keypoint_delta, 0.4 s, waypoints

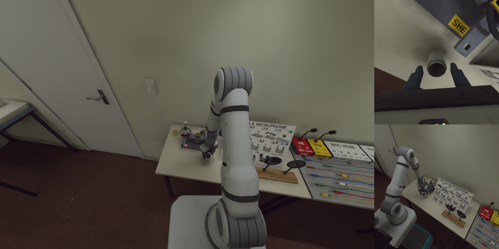R 143 774 449, 5 99 -9, 86 0 51, 57. Base. Camera 849, 0 72 69, 100 0 0

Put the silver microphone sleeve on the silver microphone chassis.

R500522501500499500500499499 B500500500
